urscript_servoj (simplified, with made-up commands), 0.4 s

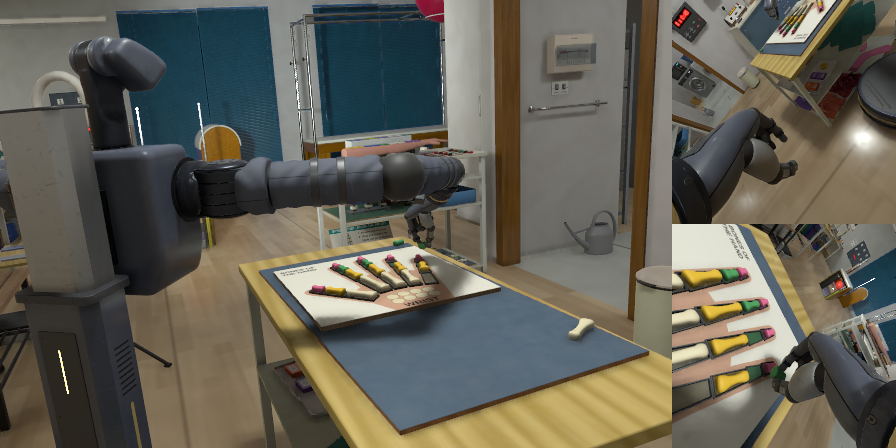R joints 91 79 -99 71 127 -62 -84, 525 -530 78, 18 -10 -98, 48 87 0, 5, tips 16 32 124, 16 59 125, 7 45 63, -11 43 56, -22 42 51. L joints 97 70 -92 77 126 -82 -70, 520 410 163, 0 0 -100, -24 97 0, 20, tips 15 -23 125, 15 -71 126, 7 -44 74, -10 -41 66, -21 -39 60. Torso joints 551. Base. Camera -843 -725 463, 93 29 -23, 28 -96 -8
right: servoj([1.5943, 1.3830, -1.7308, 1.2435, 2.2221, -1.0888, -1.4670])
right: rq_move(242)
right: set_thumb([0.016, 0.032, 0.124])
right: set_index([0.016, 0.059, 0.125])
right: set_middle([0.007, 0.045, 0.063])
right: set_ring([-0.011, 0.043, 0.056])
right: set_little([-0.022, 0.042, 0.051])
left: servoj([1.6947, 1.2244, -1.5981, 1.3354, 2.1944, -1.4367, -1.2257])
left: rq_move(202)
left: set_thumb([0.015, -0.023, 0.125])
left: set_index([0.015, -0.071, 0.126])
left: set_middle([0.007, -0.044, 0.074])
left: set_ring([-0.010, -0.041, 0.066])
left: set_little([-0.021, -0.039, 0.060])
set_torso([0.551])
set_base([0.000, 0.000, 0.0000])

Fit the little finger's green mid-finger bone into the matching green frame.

right: servoj([1.5455, 1.1891, -1.6968, 0.9107, 2.3188, -1.5616, -2.0876])
right: rq_move(255)
right: set_thumb([0.017, 0.044, 0.121])
right: set_index([0.017, 0.047, 0.121])
right: set_little([-0.021, 0.041, 0.051])
left: servoj([1.6963, 1.2243, -1.5979, 1.3348, 2.1944, -1.4383, -1.2253])
left: rq_move(203)
left: set_thumb([0.015, -0.022, 0.125])
left: set_index([0.014, -0.072, 0.126])
left: set_middle([0.007, -0.043, 0.073])
left: set_ring([-0.010, -0.040, 0.065])
set_base([0.000, 0.000, -0.0005])
